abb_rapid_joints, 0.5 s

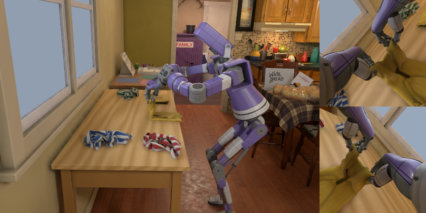R joints 97 38 -67 106 46 -69 36, 587 -60 948, 16 -1 -99, 87 47 14, 5, tips 18 40 122, 21 61 125, 4 59 125, -13 55 122. L joints 101 39 -71 106 48 -67 38, 587 61 948, 16 1 -99, -87 47 -14, 4, tips 17 -41 123, 22 -60 125, 4 -59 125, -12 -54 122. Torso joints 392. Base. Camera 567 1795 1450, -2 -95 -30, -100 2 2
T_ROB_R: MoveAbsJ [97.4,37.5,-66.7,106.5,46.2,-69.0,36.0], vmax, fine, tool0;
T_ROB_R: g_MoveTo 5.1;
T_ROB_R: Set_thumb [17.5,39.9,122.3];
T_ROB_R: Set_index [21.0,60.8,125.2];
T_ROB_R: Set_middle [4.1,59.2,124.6];
T_ROB_R: Set_ring [-12.6,55.2,121.7];
T_ROB_L: MoveAbsJ [101.1,38.6,-71.4,106.5,47.5,-67.0,38.4], vmax, fine, tool0;
T_ROB_L: g_MoveTo 3.8;
T_ROB_L: Set_thumb [16.7,-40.6,122.5];
T_ROB_L: Set_index [21.8,-59.9,125.3];
T_ROB_L: Set_middle [3.9,-58.8,124.7];
T_ROB_L: Set_ring [-12.4,-54.2,121.8];
Set_torso [391.7];
Set_base [0.0,0.0,0.0];

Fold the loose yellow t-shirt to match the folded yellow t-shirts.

T_ROB_R: MoveAbsJ [92.1,43.4,-68.4,124.8,36.1,-74.7,48.7], vmax, fine, tool0;
T_ROB_R: g_MoveTo 0.0;
T_ROB_R: Set_thumb [17.0,49.2,119.0];
T_ROB_R: Set_index [20.1,51.7,122.0];
T_ROB_R: Set_middle [3.8,56.0,122.8];
T_ROB_R: Set_ring [-12.6,55.3,121.5];
T_ROB_L: MoveAbsJ [96.9,44.4,-73.5,124.7,37.2,-73.0,51.7], vmax, fine, tool0;
T_ROB_L: g_MoveTo 0.0;
T_ROB_L: Set_thumb [16.6,-51.6,118.5];
T_ROB_L: Set_index [20.6,-48.9,122.3];
T_ROB_L: Set_middle [4.1,-54.4,122.8];
T_ROB_L: Set_ring [-12.4,-53.8,121.7];
Set_torso [392.7];
